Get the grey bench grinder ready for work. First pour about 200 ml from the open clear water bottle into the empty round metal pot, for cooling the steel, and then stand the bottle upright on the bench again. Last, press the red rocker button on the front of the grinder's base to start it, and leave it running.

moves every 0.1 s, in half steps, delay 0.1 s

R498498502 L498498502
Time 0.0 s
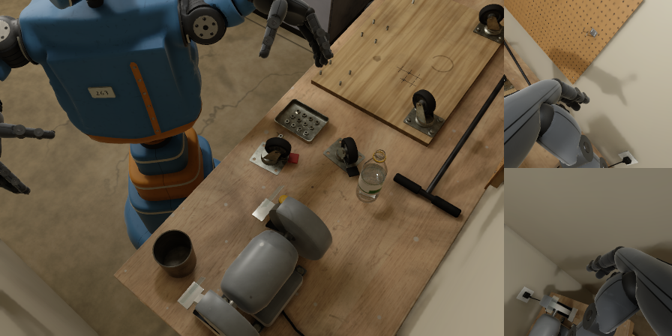C560 R380694366589538474463524410096t517487622i529606624m506607625r482607621e285717399 L511659397503537407405473486096t517513622i529394624m506393625r482393621e529670491

hold
L500498502
L502498502
L504500502502502498500e498498504
L508502499504502498500e497498508
L510502499504502496500e497498508
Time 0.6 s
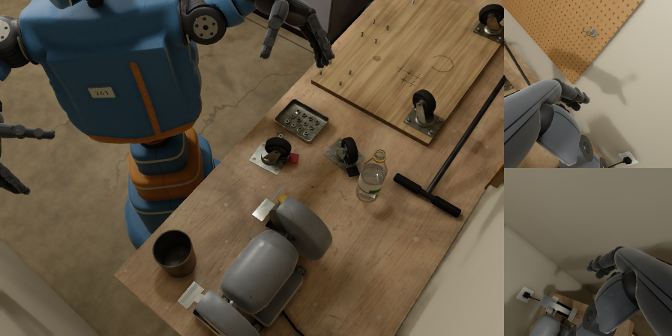C560 R380694366589538474463524410096t517487622i529606624m506607625r482607621e285717399 L511660397502538407404474487096t517513622i529394624m506393625r482393621e529670491

L514502499504502496500e497500510
L518504498506502495500e497498512
L520506500506504495500e497502512
L522508500506504495500e497502516
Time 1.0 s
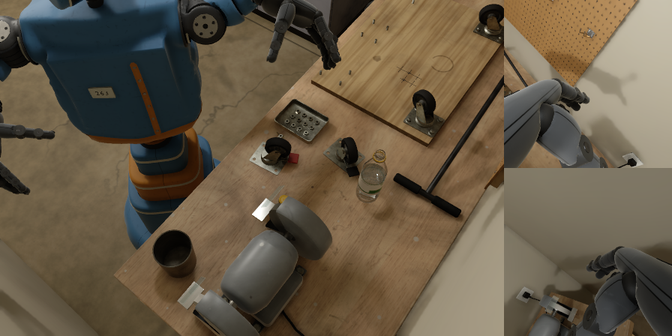C560 R380695366589538474463524410096t517487622i529606624m506607625r482607621e285717399 L515661396502541409404477487096t517513622i529394624m506393625r482393621e528670493

L528510499506504495500e497504516
L532510499508504495500e498502518
L534512501507504493500e496504518
L539514505507504493500e496506522
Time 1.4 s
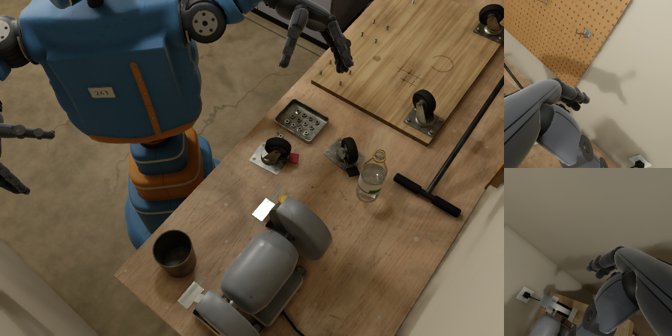C560 R380694366589538474463524410096t517487622i529606624m506607625r482607621e285717399 L521664395500545411402481490096t517513622i529394624m506393625r482393621e528671497

L543518506508504495500e496508524
L545520508508504495500e496508524
L547522510507504493500e496512524
L551526511507504493500e496514524
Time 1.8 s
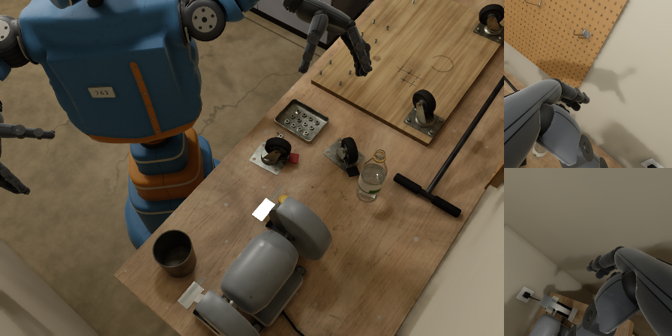C560 R380694366589538474463524410096t517487622i529606624m506607625r482607621e285717400 L530668396499551414401485492096t517513622i529394624m506393625r482393621e528673503

L553530513508504495500e496516526
L556532517508504495500e496518526
L558536519508506495500e496522526
L558540521508506495500e498526526
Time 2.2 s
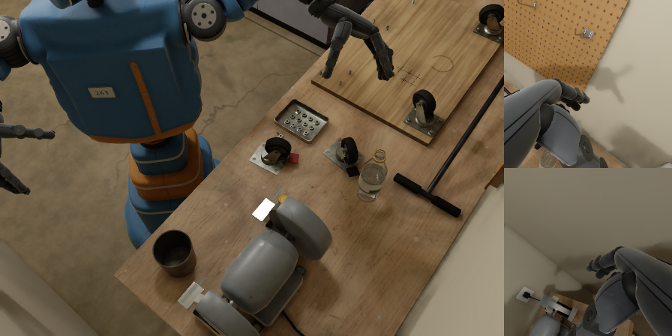C560 R380695366589538474463524410096t517487622i529606624m506607625r482607621e285717399 L543676399498556417401489495096t517513622i529394624m506393625r482393621e527677509

L556546523506506495500e498528526
L554550525506506497500e498532526
L553554527506506497500e498534524
L551558528506506495500e496532522
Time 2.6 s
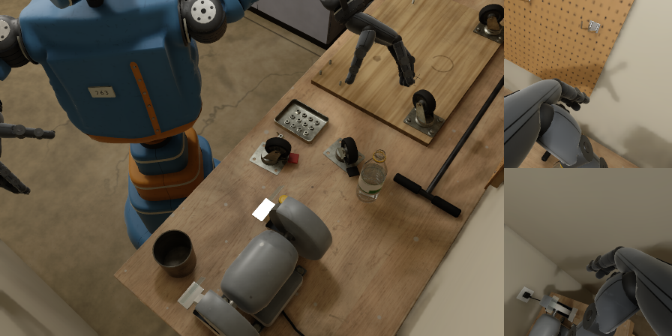C560 R380694366589538474463524410096t517487622i529606624m506607625r482607621e285717399 L555686403495560420400492500096t517513622i529394624m506393625r482393621e526684516

L547562526504506496500e496536522
L543566526504506498500e498540518
L538568525504508498500e497538516
L534570523504508498500e497542516
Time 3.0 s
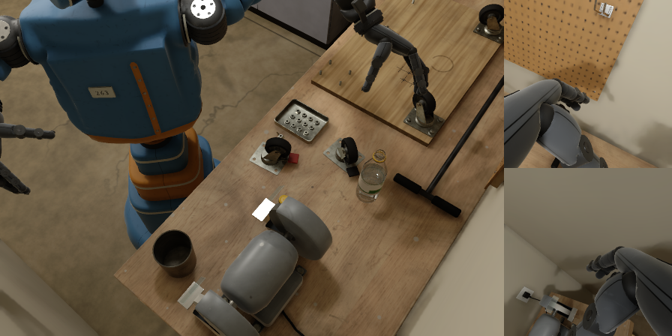C560 R380695366589538474463524410096t517487622i529606624m506607625r482607621e285717399 L566701409492562422400494505096t517513622i529394623m506393625r482393621e525692521

L528572524504508498500e499542510
L522574520502508498500e495542514
L518574516502508498500e495540512
L513572515502508498500e498540504
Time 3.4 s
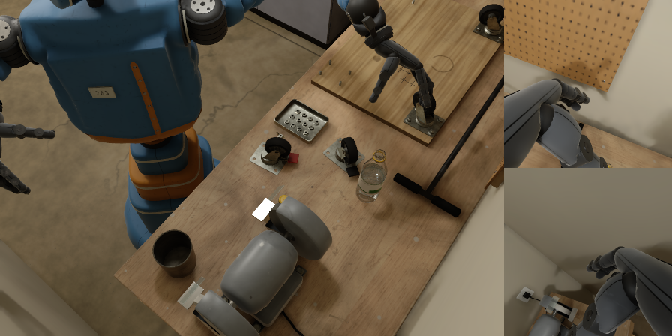C560 R380694366589538474463524410096t517487622i529606624m506607625r482607621e285717399 L573718413488564424401496512096t517513622i529394623m506393625r482393621e524701524

L507570511502508498500e498540502
L501568510502508498500e496536504
L499564508502510498500e498536500
L496560504500510498500e498536500
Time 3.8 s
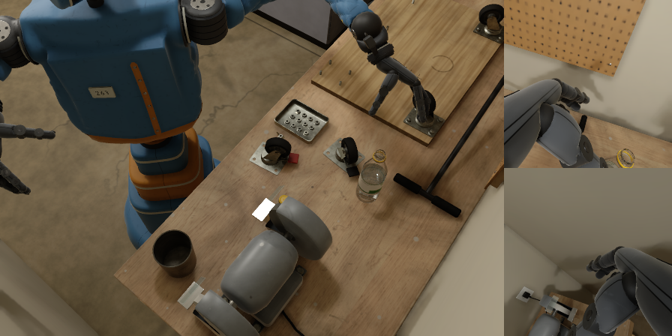C560 R380695366589538474463524410096t517487622i529606624m506607625r482607621e285717399 L575734416484565426402497519096t517513622i529394623m506393625r482393621e523710526

Re502504498 L492558503500508498500e496532500
L490550503500506498500e494528503
L490544501500506498500e496524500
L490540501500506498500e498526496
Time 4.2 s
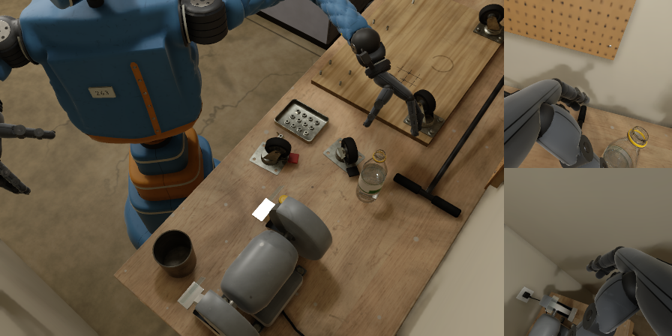C560 R380695366589538474463524410096t517487622i529606624m506607625r482607621e286718399 L574747416480565427403499525096t517513622i529394623m506393625r482393621e522717526

L490534499500506498500e498518498
L490528499e500514496
L490522499500504500500e500514496
L492516501e500512496
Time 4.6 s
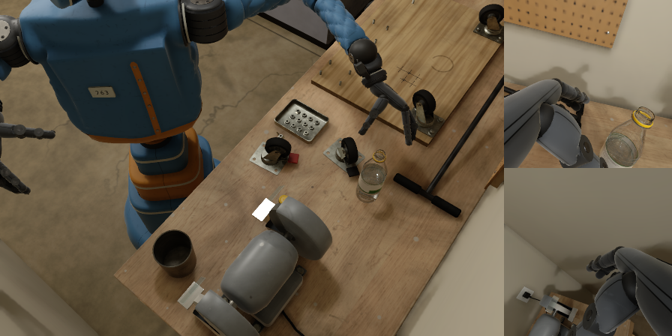C560 R380694366589538474463524410096t517487622i529606624m506607625r482607621e286718399 L572756415478566428404500529096t517513622i529394623m506393625r482393621e521722526

L494508501e500506498
L496502502e500502500
Le500502500
hold
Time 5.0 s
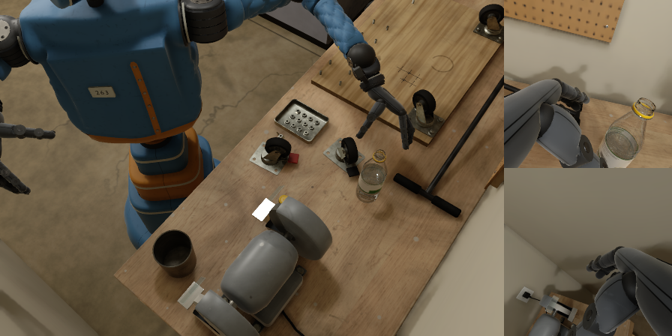C560 R380695366589538474463524410096t517487622i529606624m506607625r482607621e285718399 L571759415477566428405500530096t517513622i529394623m506393625r482393621e521723525

hold
hold
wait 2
L496494502
hold
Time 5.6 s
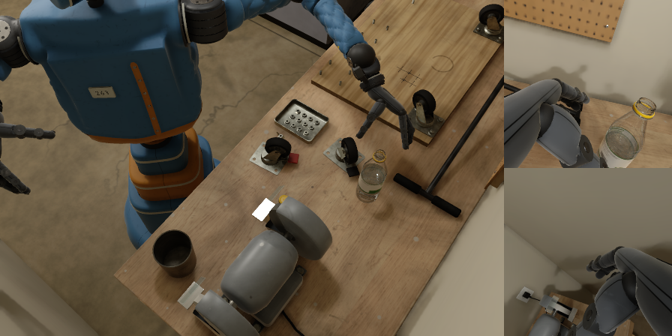C560 R380694366589538474463524410096t517487622i529606624m506607625r482607621e286718399 L571759415477566428405499530096t517513622i529394623m506393625r482393621e521723526

hold
L491504491500502498500t500499500i500501500m500501500r500501500
L486512477t500496501i500504501m500505500r500505500
L480520462i500505501
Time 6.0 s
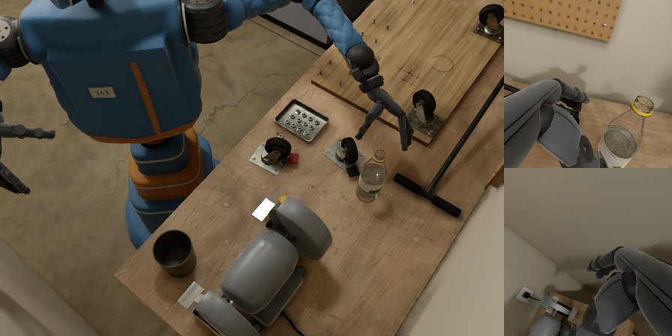C560 R380694366589538474463524410096t517487622i529606624m506607625r482607621e286718399 L570760414477566428405500531096t517512622i529395624m506394625r482394621e521724525

L480528456t500495501i500505501m500505500r500505500
L480534456t500493502m500500501e513532465
L482536457t500498501i500501500m500502500r500502500e511534465
L484532461e509530467
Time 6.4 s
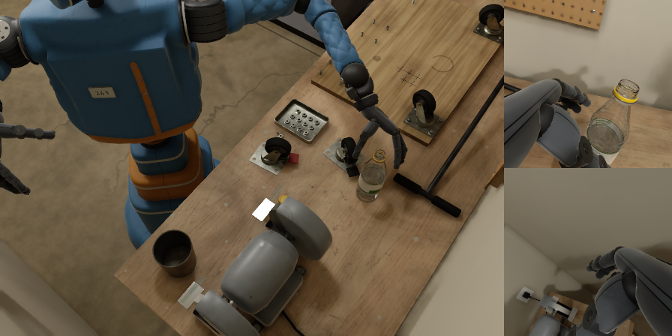C560 R380694366589538474463524410096t517487622i529606624m506607625r482607621e286718399 L566767404477566428405500531090t517505624i528401625m506398625r483400621e524728519

L487526467
L488520475
L490514483
L495506492
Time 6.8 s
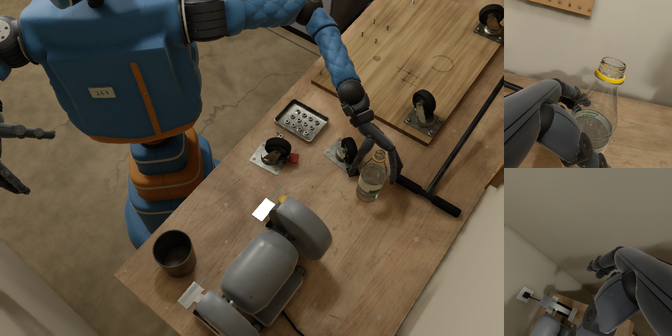C560 R380694366589538474463524410096t517487622i529606624m506607625r482607621e286718399 L564773397477566428405500531090t517506624i528401625m506400625r483400621e526733513

hold
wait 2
Lt500498500i500505500m500505500r500505500
hold
Lt500497500i500505500m500505500r500505500
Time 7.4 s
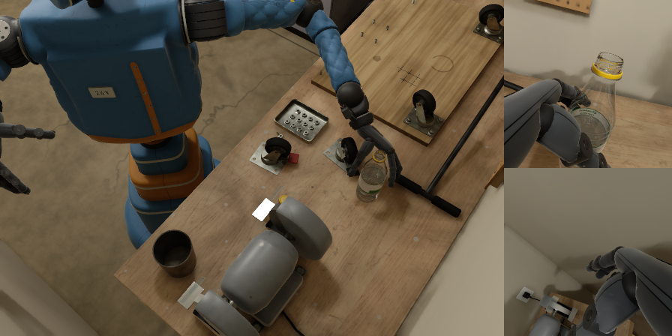C560 R380694366589538474463524410096t517487622i529606624m506607625r482607621e285718399 L564774396477566428405500531088t517506624i528402625m506401625r483401621e526734511

Lt500497500i500505500m500505500r500505500
Lt500497500i500505500m500505500r500505500
Lt500497499i500505500m500505500r500505500
Lt500497499i500505500m500505500r500505500
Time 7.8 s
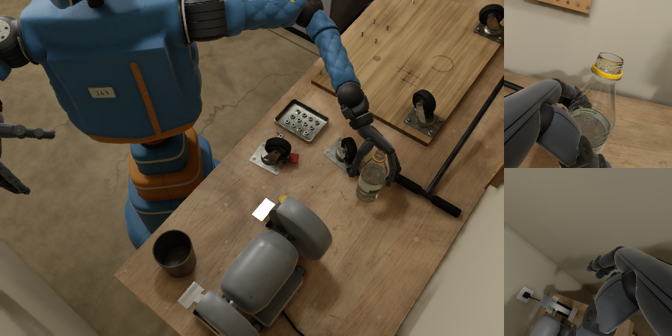C560 R380695366589538474463524410096t517487622i529606624m506607625r482607621e285718399 L564774396477566428405500531076t517502624i528409625m506408625r483408621e526734511

Lt500497500i500505500m500505500r500505500
Lt500494500i500505500m500505500r500505500
Lt499494500i500505500m500501500r500505500
Li500505500m500499500r500505500
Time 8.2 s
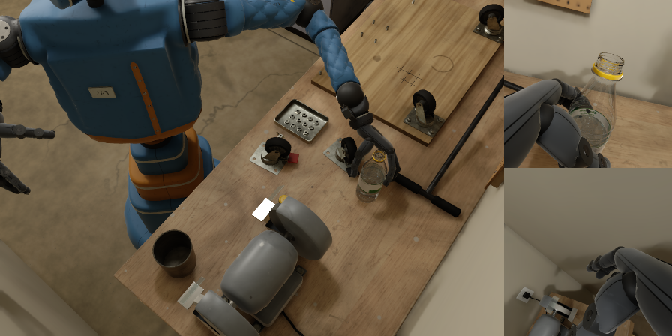C560 R380695366589538474463524410096t517487622i529606624m506607625r482607621e285718399 L564774396477566428405500531067t517497624i527415625m506414625r484414621e526734512

Lt500495500i500499500r500505500
Lt500495500i500499500r500505500
Lt500495500r500501500
Lt500495500i500503500m500502500
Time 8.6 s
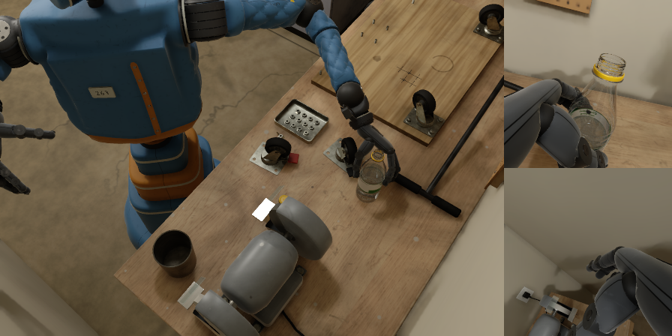C560 R380695366589538474463524410096t517487622i529606624m506607625r482607621e285718399 L564774396477566428405500531060t517491623i527416625m506413625r484419621e526734511

Lt501486499i499509499m500505499r500502500
Lt501477497i499515499m500507499r500504500
Lt501474496i499515498m500507499
Lt502473495i499516498m500509499r500505499
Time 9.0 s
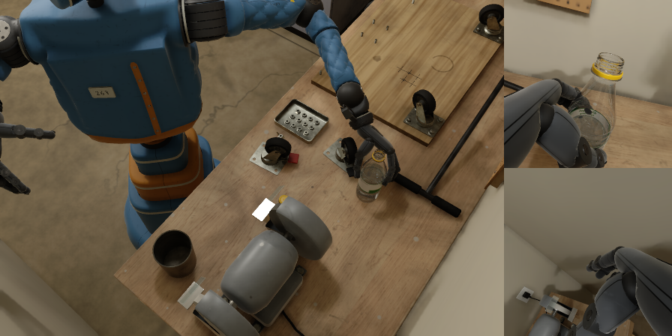C560 R380694366589538474463524410096t517487622i529606624m506607625r482607621e286718399 L564774396477566428405500531056t517488623i527418624m506415624r484419621e526734511

Li499516498
hold
hold
hold
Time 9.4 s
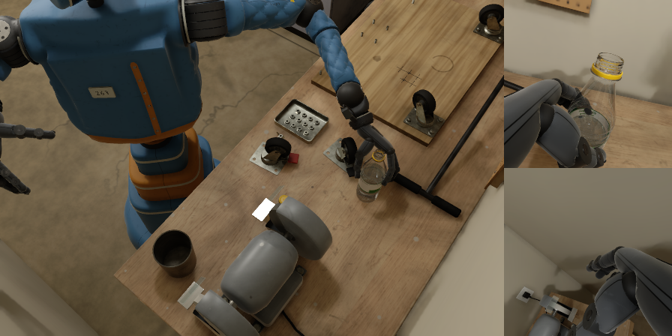C560 R380694366589538474463524410096t517487622i529606624m506607625r482607621e285718399 L564774396477566428405500531053t517487623i527419624m506416624r484420621e526734511

L498474504
L497450508
L481430508500502502500
L460420506504504504500e503476510
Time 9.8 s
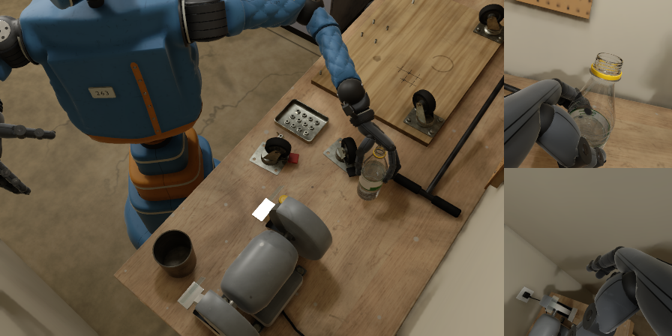C560 R381695366589538474463524410096t517487622i529606624m506607625r482607621e286718399 L564770396477566428405500531053t517487623i527419624m506416624r484420621e526732513

L440418499507508505500e504482502
L425424495509508505500e507484493
R498498502 L417430491511508507500e511484491
L413432492511510507500e516478478
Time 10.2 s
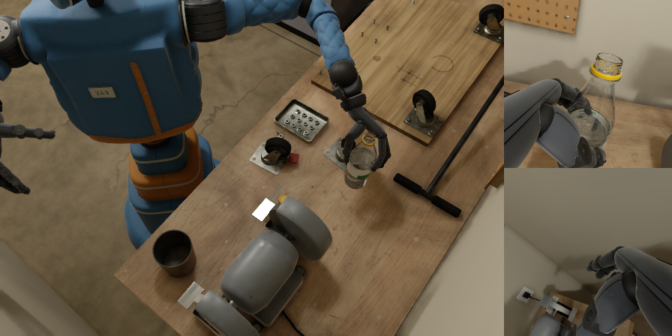C560 R380694366589538474463524410096t517487622i529606624m506607625r482607621e285718399 L552754396471568433406495535053t517487623i527419624m506416624r484420621e527728514

L413432492511510507500e518480476
L413432492511510509500e521480468
L413434490509510509500e524470456
L409440492511510509500e526470451
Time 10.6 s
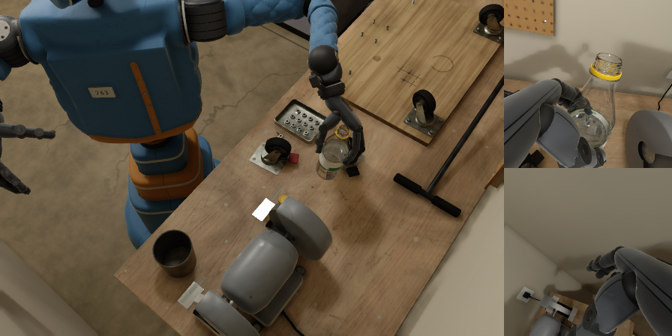C560 R380694366589538474463524410096t517487622i529606624m506607625r482607621e286717399 L533740394463571441409487540053t517487623i527419624m506416624r484420621e531724509

L405450494513512509500e523468444
L401460499515514511500e521466440
L398476503517516513500e519462442
L396492505519516512500e517462440
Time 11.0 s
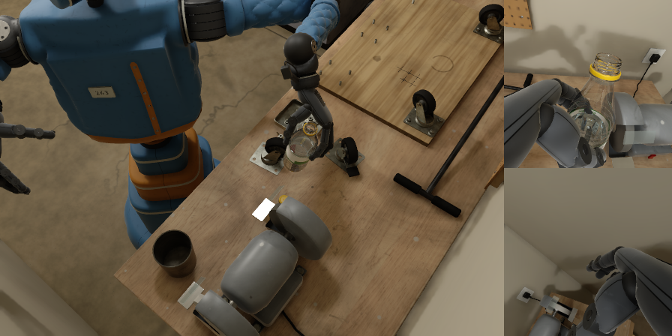C560 R380694366589538474463524410096t517487622i529606624m506607625r482607621e286717399 L513730393453574451414476546053t517487623i527419624m506416624r484420621e536717499

L396500505519516514500
L396506505519516514500
L396512507521516514500
L396514505521516514500
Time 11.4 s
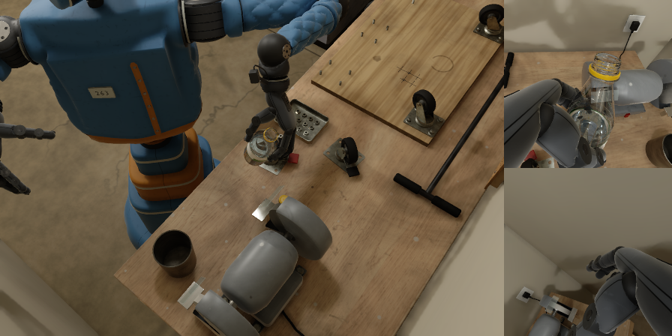C560 R380695366589538474463524410096t517487622i529606624m506607625r482607621e286718399 L490731394441574468423461551053t517487623i527419624m506416624r484420621e539709486

L399520497519514514500
L401528493517514513500
L404536487517514513500e484458409
L408542482517512513500
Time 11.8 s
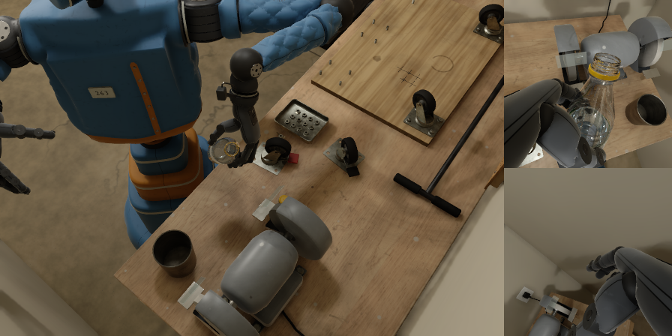C560 R380694366589538474463524410096t517487622i529606624m506607625r482607621e286717399 L467736394431571486434446552053t517487623i527419624m506416624r484420621e539700468

L412544478515512513500
L412550478515512513500
L411550476515510513500
L413548476515510513500
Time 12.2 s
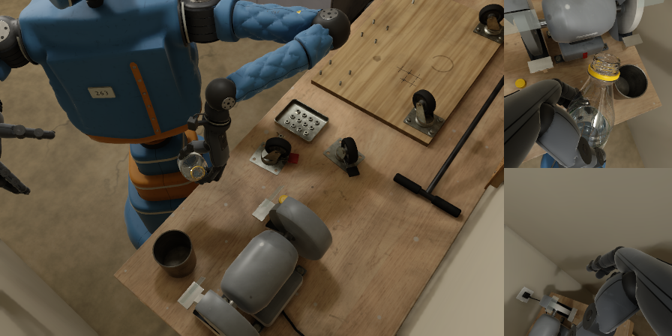C560 R380695366589538474463524410096t517487622i529606624m506607625r482607621e286717399 L447746389424565502445433550053t517487623i527419624m506416624r484420621e533694447

L417546475513510513500e452510416
L426544477513508513500e453514428
L444544479513506511500e454522440
L464544479513504509500
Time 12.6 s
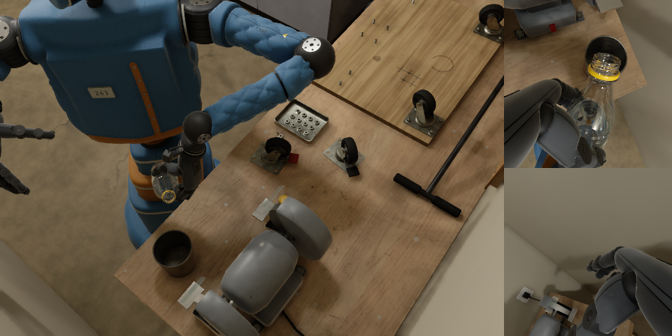C560 R380695366589538474463524410096t517487622i529606624m506607625r482607621e286717399 L428757384419556515455423545053t517487623i527419624m506416624r484420621e522696428

L484536479513502507500
L499528484512502505500
L505514491
hold
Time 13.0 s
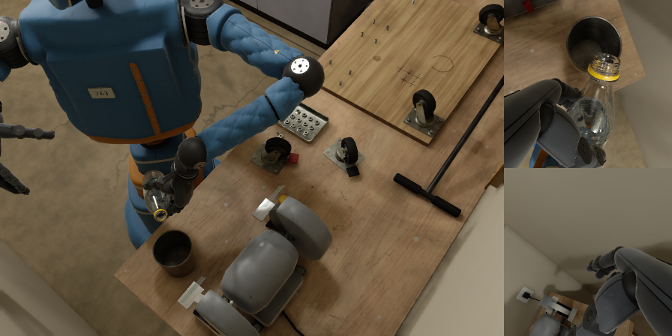C560 R380695366589538474463524410096t517487622i529606624m506607625r482607621e286717399 L423766380416550523461416538053t517487623i527419624m506416624r484420621e517702421

hold
hold
hold
hold
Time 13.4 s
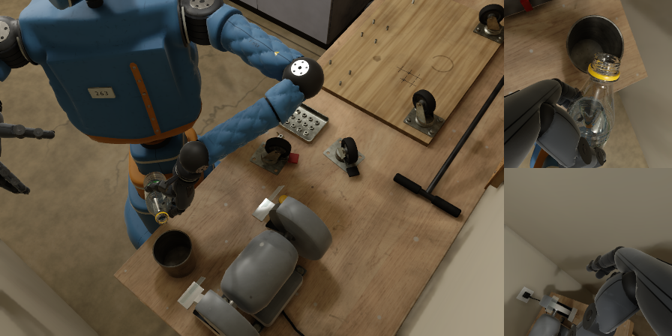C560 R380694366589538474463524410096t517487622i529606624m506607625r482607621e286717399 L424767380416550523461416538053t517487623i527419624m506416624r484420621e517702421

hold
L502498504
hold
hold
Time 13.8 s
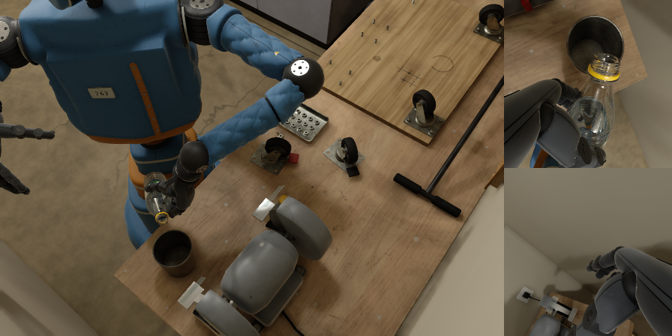C560 R380695366589538474463524410096t517487622i529606624m506607625r482607621e286717399 L424767380416550523461416538053t517487623i527419624m506416624r484420621e517703421

hold
L500500500508500501500
L500506500516500505500
L500510500525502506500
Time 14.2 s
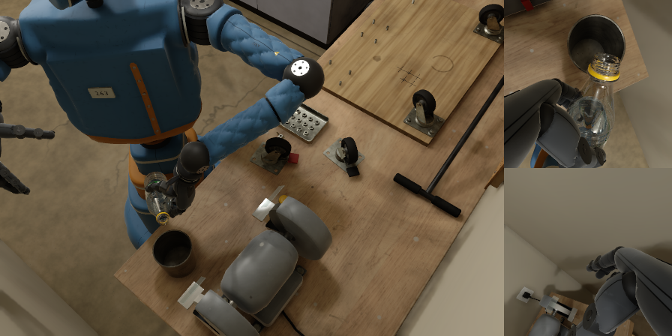C560 R380694366589538474463524410096t517487622i529606624m506607625r482607621e286717399 L424767380416549524461415536053t517487623i527419624m506416624r484420621e517703421

L500512498527504508500
L500508500529502507500
L498502504529502507500
L498494504529502509500
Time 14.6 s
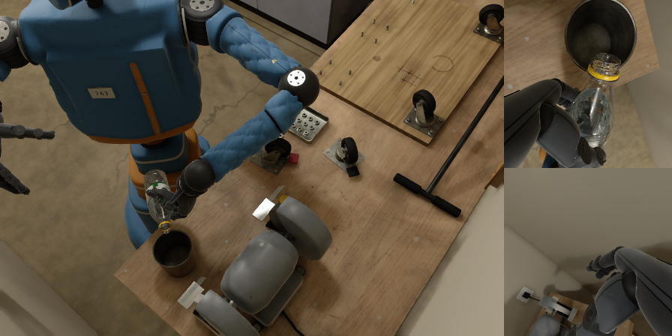C560 R380695366589538474463524410096t517487622i529606624m506607625r482607621e286717399 L424770379414539534466408519053t517487623i527419624m506416624r484420621e514708418

L500488504527500510500t502472495i499517498m500510499r500504500
L500484502523500506500
L500482502516500505500
L500484502512500505500
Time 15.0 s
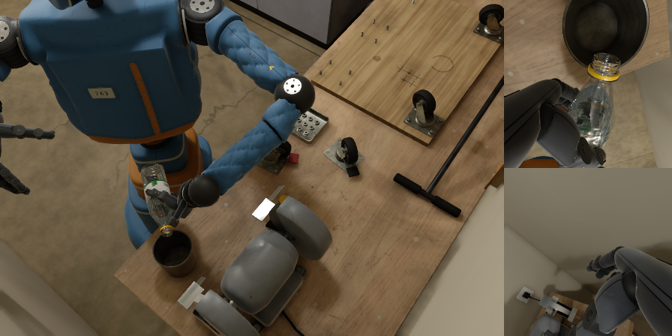C560 R380695366589538474463524410096t517487622i529606624m506607625r482607621e286717399 L424768380412526541472404501053t516487624i527419625m506416624r484419621e512711416

L500488502508500503500
L498492502506500501500
L500494502504500502500
L500494502504500502500
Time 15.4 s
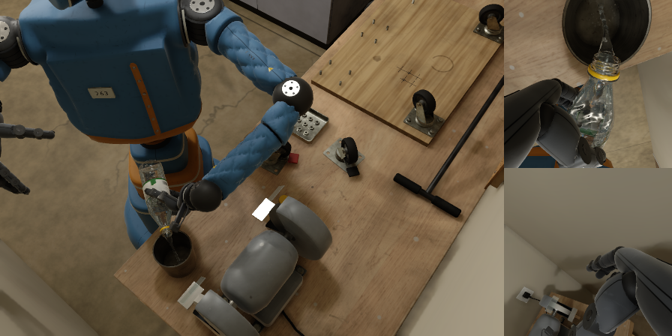C560 R380694366589538474463524410096t517487622i529606624m506607625r482607621e286717399 L424765380412520542475403494053t516487624i527419625m506416625r484419621e511712416

L500494502
L500494502502500500500
L500494502502500500500
L500494502502500502500
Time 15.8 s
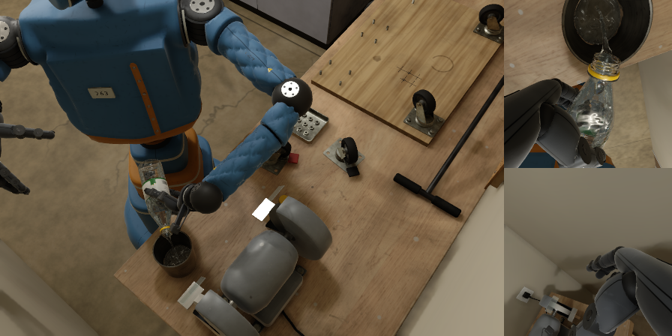C560 R380695366589538474463524410096t517487622i529606624m506607625r482607621e286717399 L424765380412519543475403491053t516487624i527419625m506416625r484419621e511712415

L500494502502500502500
hold
L500494502502500500500
hold
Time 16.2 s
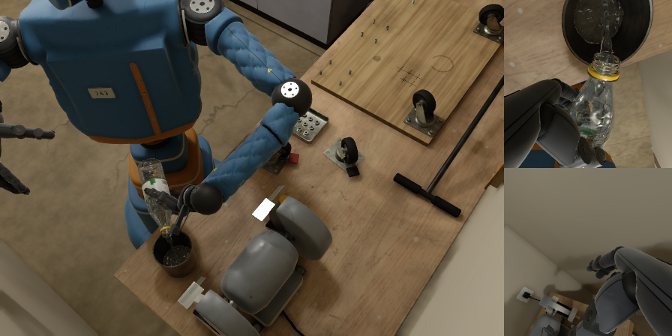C560 R380695366589538474463524410096t517487622i529606624m506607625r482607621e286717399 L424764380411517543476403490053t516487624i527419625m506416625r484419621e511713415

L500494502502500500500
hold
L500496502502500502500
L500496502
